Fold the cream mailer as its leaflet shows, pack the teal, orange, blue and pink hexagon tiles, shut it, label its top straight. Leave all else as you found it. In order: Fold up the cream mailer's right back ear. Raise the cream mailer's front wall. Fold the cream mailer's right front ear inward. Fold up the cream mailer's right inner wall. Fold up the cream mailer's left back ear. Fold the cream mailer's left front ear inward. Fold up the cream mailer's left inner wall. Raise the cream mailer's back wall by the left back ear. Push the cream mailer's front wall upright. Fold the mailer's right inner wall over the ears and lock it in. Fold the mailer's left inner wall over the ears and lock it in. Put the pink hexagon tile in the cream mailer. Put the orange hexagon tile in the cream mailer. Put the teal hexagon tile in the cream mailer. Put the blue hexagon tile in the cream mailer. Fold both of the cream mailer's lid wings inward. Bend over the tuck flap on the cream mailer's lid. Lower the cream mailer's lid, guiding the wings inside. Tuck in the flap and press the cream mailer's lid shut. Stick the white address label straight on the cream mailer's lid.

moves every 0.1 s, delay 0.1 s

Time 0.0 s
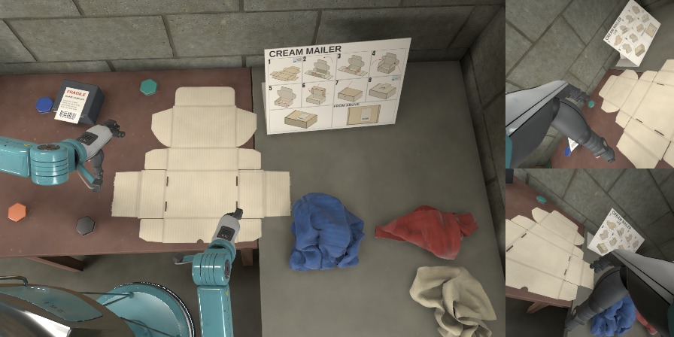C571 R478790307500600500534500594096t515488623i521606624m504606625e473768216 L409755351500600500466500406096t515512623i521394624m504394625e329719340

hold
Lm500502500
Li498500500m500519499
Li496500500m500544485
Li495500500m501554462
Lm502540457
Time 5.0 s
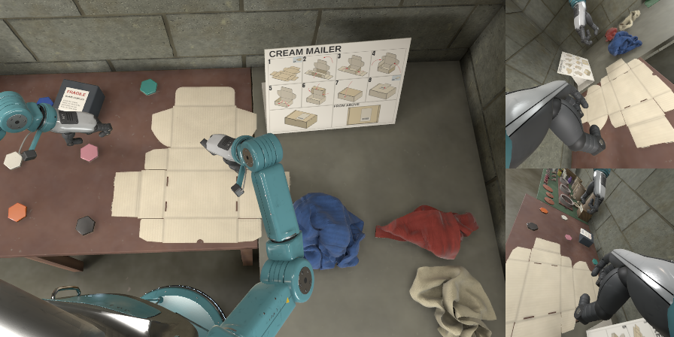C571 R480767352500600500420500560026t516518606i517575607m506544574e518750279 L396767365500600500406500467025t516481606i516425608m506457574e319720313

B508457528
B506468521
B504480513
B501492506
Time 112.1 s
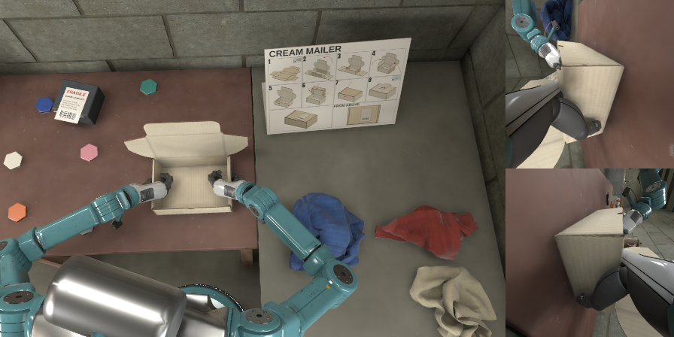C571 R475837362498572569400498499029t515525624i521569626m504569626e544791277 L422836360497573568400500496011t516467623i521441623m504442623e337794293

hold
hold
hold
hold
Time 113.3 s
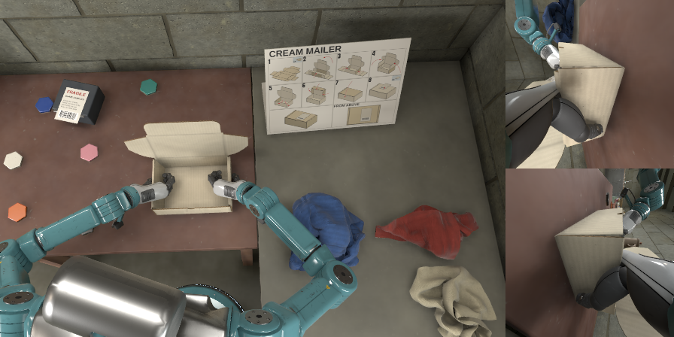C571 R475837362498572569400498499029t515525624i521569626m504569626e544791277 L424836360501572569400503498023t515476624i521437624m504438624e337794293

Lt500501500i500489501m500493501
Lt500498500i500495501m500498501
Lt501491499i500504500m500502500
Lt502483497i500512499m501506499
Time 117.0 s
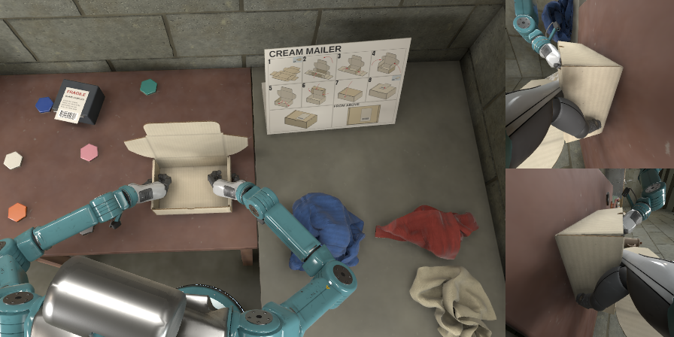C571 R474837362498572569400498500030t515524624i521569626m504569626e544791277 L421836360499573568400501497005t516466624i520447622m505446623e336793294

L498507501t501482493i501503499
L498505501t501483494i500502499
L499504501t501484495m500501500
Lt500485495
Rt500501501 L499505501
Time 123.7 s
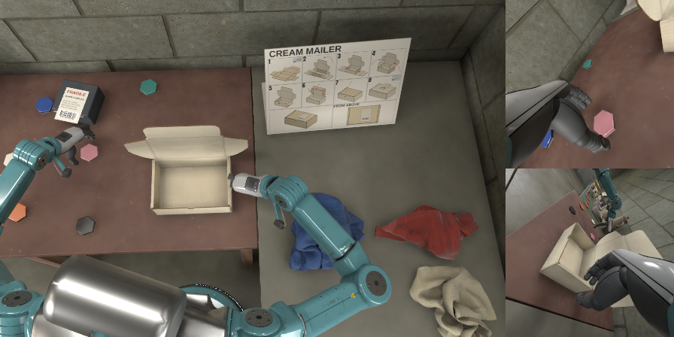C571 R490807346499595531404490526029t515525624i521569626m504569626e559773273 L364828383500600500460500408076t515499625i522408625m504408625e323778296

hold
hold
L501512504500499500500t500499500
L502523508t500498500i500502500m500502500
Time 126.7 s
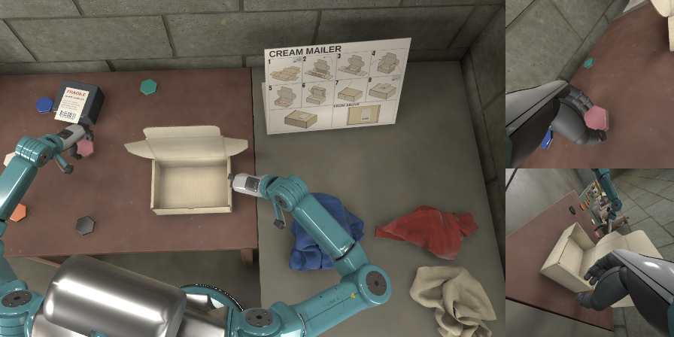C571 R490807346499595531404490526029t515525624i521569626m504569626e559773273 L364828385500600500461500408048t515485625i521423625m504422625e325779297

L510462485500514500500
L515462475500517500500e483481493
L520473467500517500500
L526485462500517500500
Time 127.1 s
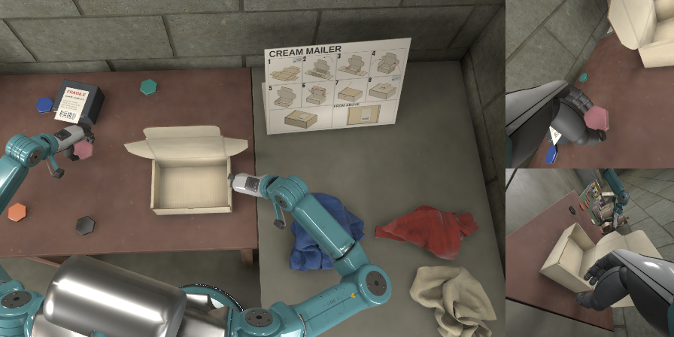C571 R490807346499595531404490526029t515525624i521569626m504569626e559773273 L370814375499600500441500419048t515485625i521423625m504422625e319773295

L532494461499517500500
L540499466499517500500
L546502471499518499500
L549502474499518499500
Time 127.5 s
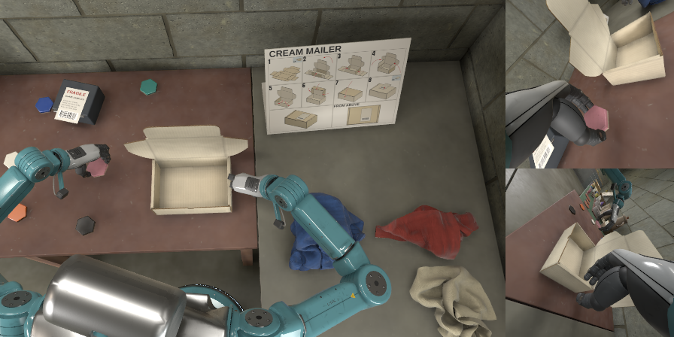C571 R490807346499595531404490526029t515525624i521569626m504569626e559773273 L387813360500600500423500436048t515485625i521423625m504422625e319774294

L549501476500517500500
L549501481500515500500
L550501487500513500500
L551501498500510500500
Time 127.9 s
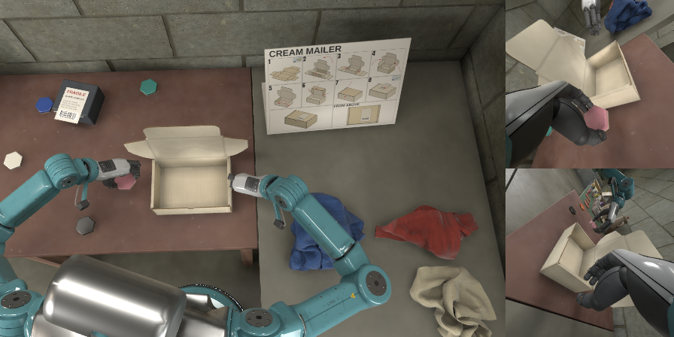C571 R490807346499595531404490526029t515525624i521569626m504569626e559773273 L408813352499600500410499456048t515485625i521423625m504422625e329780302

L552500508500507499500
L553500512500505499500
L553500512500504500500
L553500512500504500500
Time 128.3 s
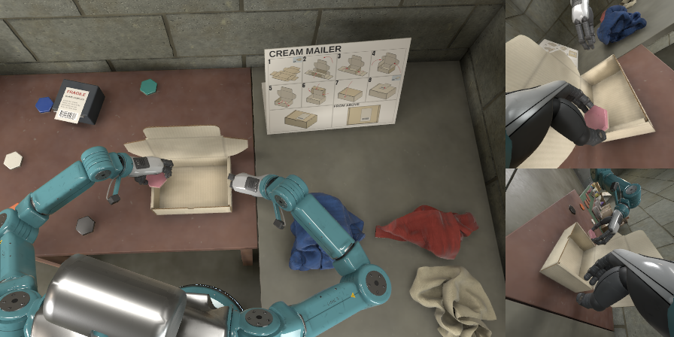C571 R490807346499595531404490526029t515525624i521569626m504569626e559773273 L430814356499600500407499464048t515485625i521423625m504422625e349783313

L553501513500505499500
L552502512500505499500
L548505511501504500500
L533520508501503500500
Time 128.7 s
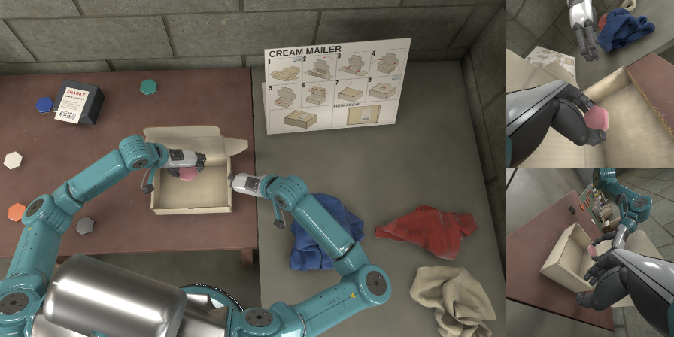C571 R490807346499595531404490526029t515525624i521569626m504569626e559773273 L450814360500600499405499470048t515485625i521423625m504422625e365782319

L517536505
L506548502
L501549501
L499536500
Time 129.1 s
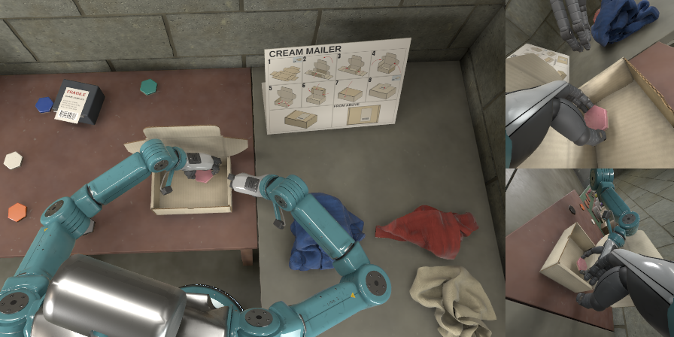C571 R490807346499595531404490526029t515525624i521569626m504569626e559773273 L457833362500600500404499472048t515485625i521423625m504422625e376787317

L499518499
L500507500
L500504500
hold
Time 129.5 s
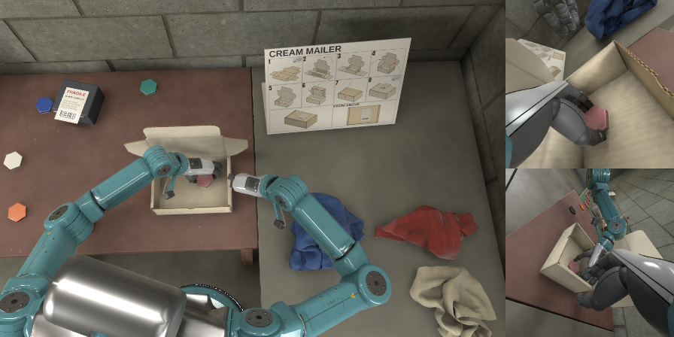C571 R490807346499595531404490526029t515525624i521569626m504569626e559773273 L457838362500600500404500471048t515485625i521423625m504422625e376789315

hold
Lt501487498i500508499m500504499
Lt500496500i500503500m500501500
Lt500501500i500499500m500499500
Lt500501500i500499500m500499500
Lt500501500i500498500m500498500
Lt500502500i500498500m500498500
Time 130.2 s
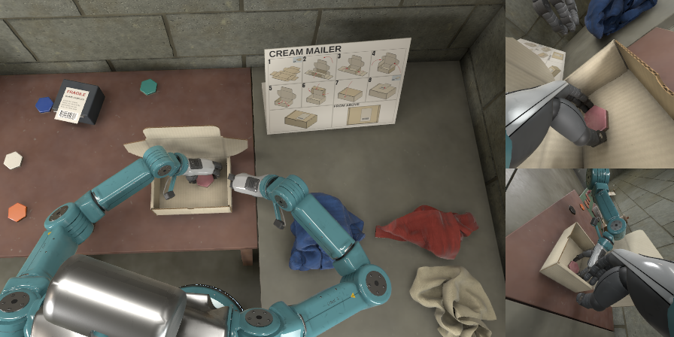C571 R490807346499595531404490526029t515525624i521569626m504569626e559773273 L457838362500600500404500471053t515488625i521420626m504420625e376789315

Lt500505500i500495500m500495500
Lt500504500
Lt500502500
hold
L500499500t500502500i500497500m500497500
L500490500
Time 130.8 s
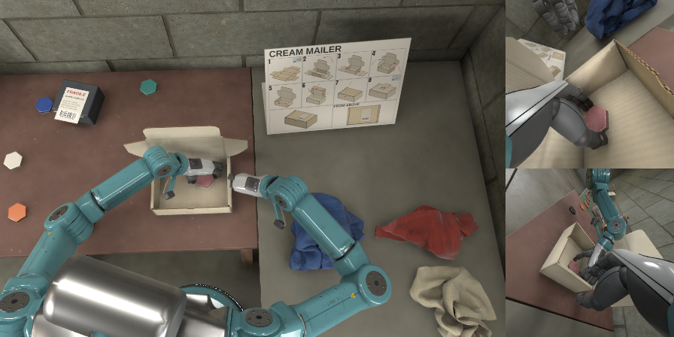C571 R490807346499595531404490526029t515525624i521569626m504569626e559773273 L457838362500600500404500471061t515491625i521416626m504415625e376789315

L500479499t500503500i500497500m500497500
L500464495t500505500i500495500m500495500
L499453489e489486510
L492454488500499500500
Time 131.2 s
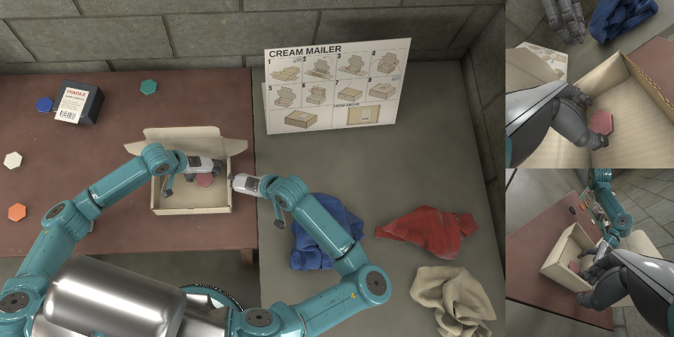C571 R490807346499595531404490526029t515525624i521569626m504569626e559773273 L457829361500600500404500471068t515495625i521412626m504411625e374787317

L481464488499497500500
L465480490499495500500
L452492492500493500500
L445499492500492500500
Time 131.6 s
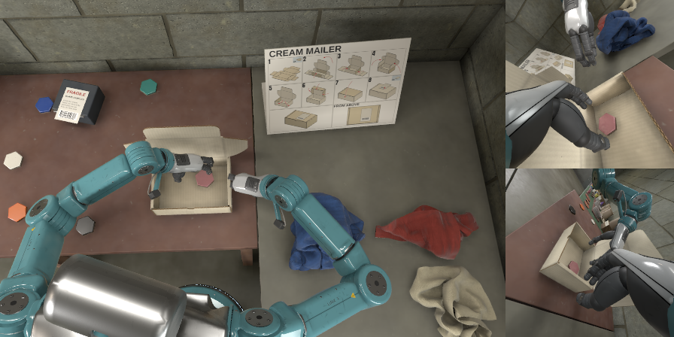C571 R490807346499595531404490526029t515525624i521569626m504569626e559773273 L449814356500600500405500467074t515497625i521409626m504409625e364783318

L444500492499492500500
L444500492499492500500
L444500492499491501500
L444500492500491501500
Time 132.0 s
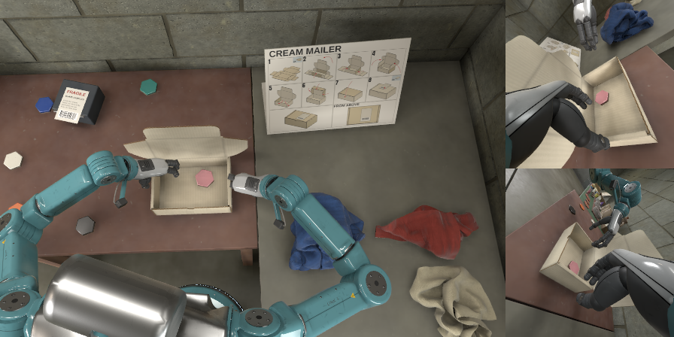C571 R490807346499595531404490526029t515525624i521569626m504569626e559773273 L422813353500600500411501455074t515497625i521409626m504409625e338783306

L444500492500492500500
L445500491499492500500
L445500491499492500500
L444500491500492500500
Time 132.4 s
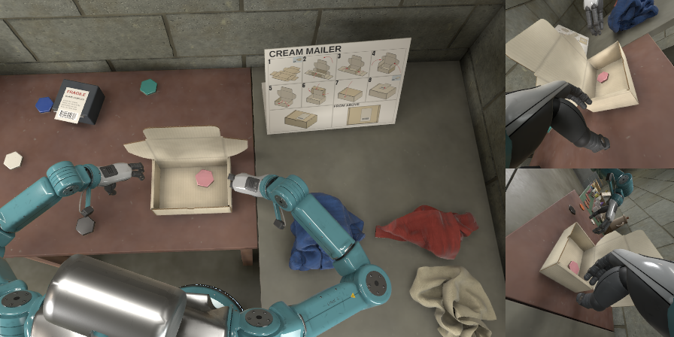C571 R490807346499595531404490526029t515525624i521569626m504569626e559773273 L398813349500600500417500444074t515497625i521409626m504409625e319776292

L444500491500492501500
L444501491500491501500
L445501491500491500500
L444501490499492500500
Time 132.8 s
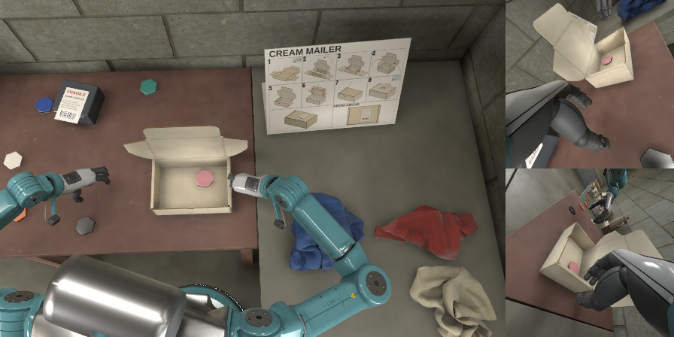C571 R490807346499595531404490526029t515525624i521569626m504569626e559773273 L377813346500600501424500435074t515497625i521409626m504409625e308764280

L444500490499492500500
L444500491500492500500
L444500491500491500500e500448485
L444500491500491501500
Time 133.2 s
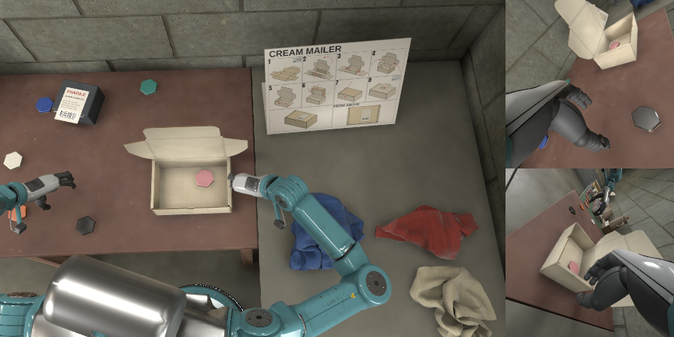C571 R490807346499595531404490526029t515525624i521569626m504569626e559773273 L350814341500600500434500425074t515497625i521409626m504409625e302732267

L444500491500491501500
L445504491500492500500
L448509491500492500500
L455522492499492500500
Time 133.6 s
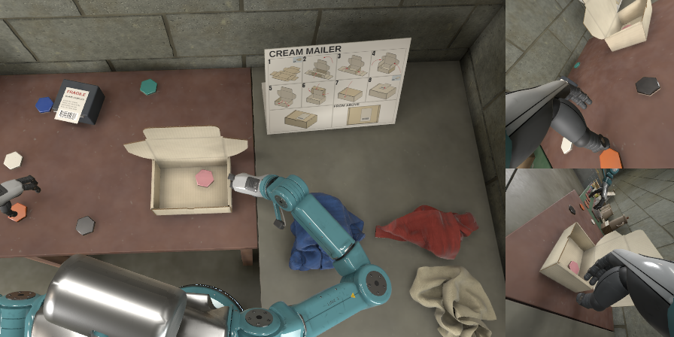C571 R490807346499595531404490526029t515525624i521569626m504569626e559773273 L327815338500600501444501417074t515497625i521409626m504409625e302726260

L463533494499492500500
L479530496
L493519498500498501500
L500509499
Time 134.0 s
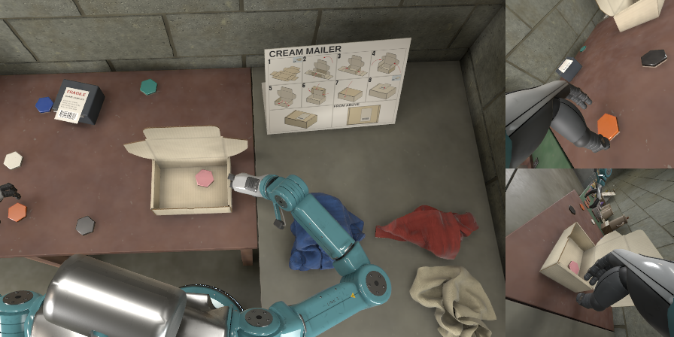C571 R490807346499595531404490526029t515525624i521569626m504569626e559773273 L314826335501600500452500413074t515497625i521409626m504409625e301733261

L501503500
hold
hold
L502512502500496500500
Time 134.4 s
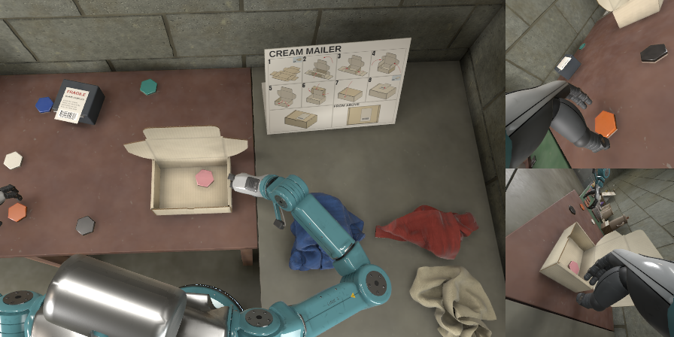C571 R490807346499595531404490526029t515525624i521569626m504569626e559773273 L314827335500600500452500412074t515497625i521409626m504409625e301733261

L503523505500493500500t500499500i500502500m500502500
L502525504500494500500i500501500m500501500
L500520501t500494500i500504500m500503500
L500514499t500497500m500504500
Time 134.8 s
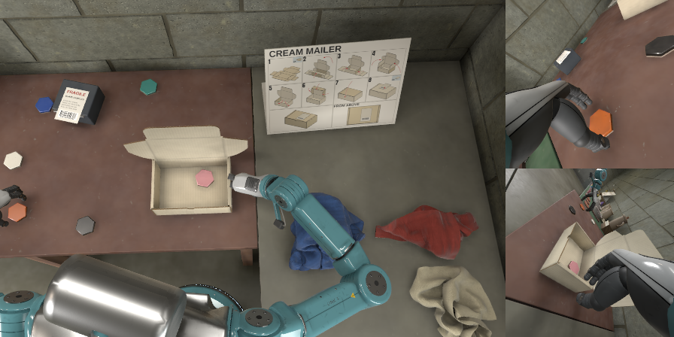C571 R490807346499595531404490526029t515525624i521569626m504569626e559773273 L315836337500600500459500409072t515496625i521410626m504410625e301739265

L500508500t500500499i500499500m501500500
L500504500t500496500i500503500m500502500
Lt500499500i500501500
Lt500496500i500502500
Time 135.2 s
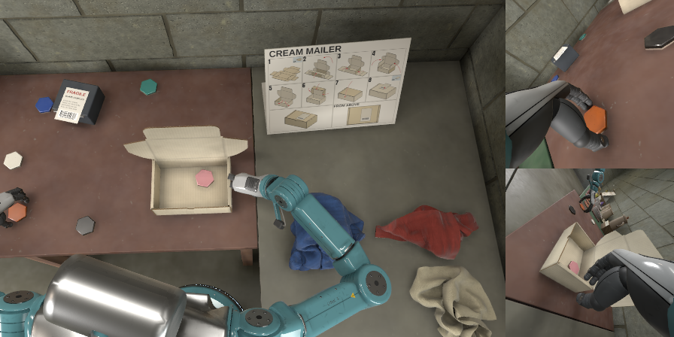C571 R490807346499595531404490526029t515525624i521569626m504569626e559773273 L314839337500600500459500409065t515492624i521413626m504412625e301740265

Lt500491500i500505500m500504500
Lt500496500i500504500m500505500
Lt500496500i500508500m500509500
Lt500497500i500505500m500505500
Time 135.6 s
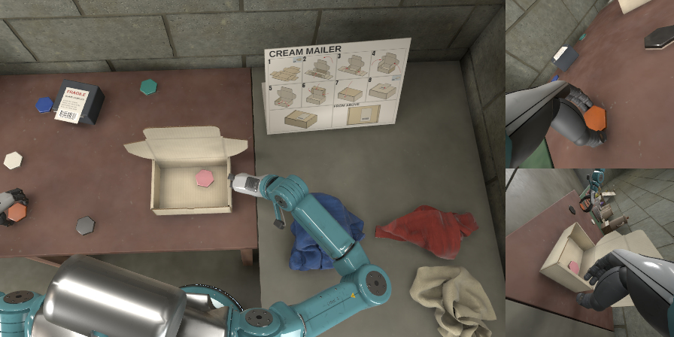C571 R490807346499595531404490526029t515525624i521569626m504569626e559773273 L315839337500600500459500409054t515487625i521418626m504417626e301740265

Li500505500m500505500
Lt500498500i500502500m500501500
Lt500492499i500505499m500503499
Lt501485498i500508499m500504499
L500499500t501484498i500509499m500505499
L500495500t501483497i500511498m500507498
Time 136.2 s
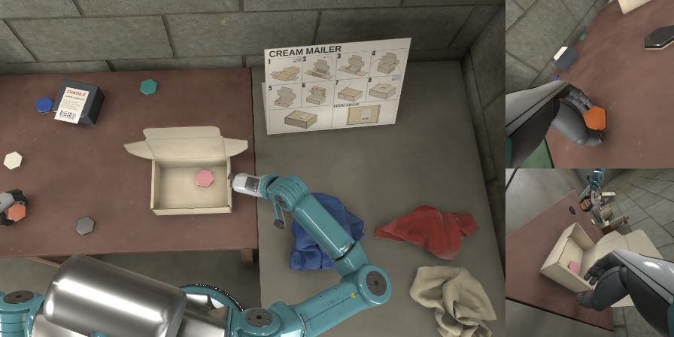C571 R490807346499595531404490526029t515525624i521569626m504569626e559773273 L314839336500600500459500409049t515485624i521422625m504421625e301740265

L500489500
L500478500
L500470500
L500478500
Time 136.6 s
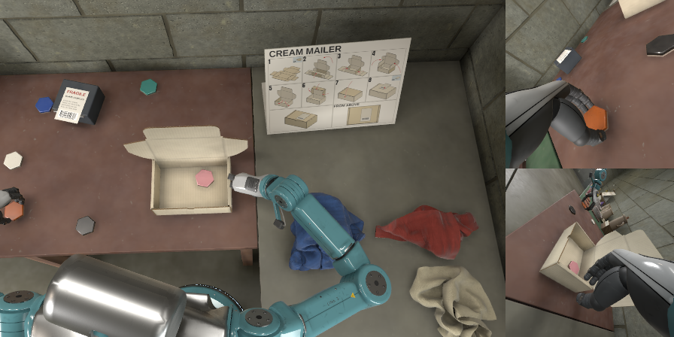C571 R490807346499595531404490526029t515525624i521569626m504569626e559773273 L314830337500600500459500409048t515485624i521423625m504422625e301734263

hold
hold
hold
L509479502500505500500
L519460503500509500500
